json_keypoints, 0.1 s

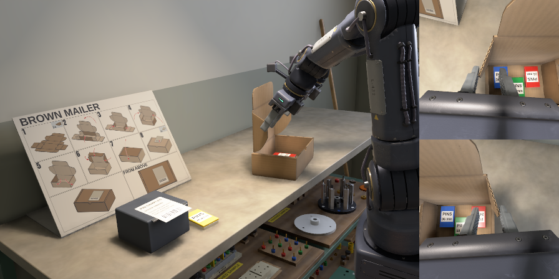R 489 -146 1012, 56 15 -81, 26 -97 0, 37. L 452 53 1013, 58 6 -81, 9 -100 0, 37. Base. Camera -99 1005 1297, 61 -74 -28, -78 -62 -5
{"right": {"points": [421.5, -164.1, 1109.6, 481.9, -119.0, 1012.0, 496.6, -173.7, 1012.3]}, "left": {"points": [382.0, 46.4, 1109.8, 454.6, 25.0, 1012.5, 449.5, 81.3, 1012.7]}, "base": [0.0, 0.0, 0.000]}

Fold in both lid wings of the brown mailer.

{"right": {"points": [415.4, -146.4, 1110.9, 483.2, -125.2, 1013.4, 486.4, -150.7, 1013.5]}, "left": {"points": [382.4, 27.6, 1110.2, 453.7, 30.9, 1012.9, 447.8, 56.8, 1013.0]}}
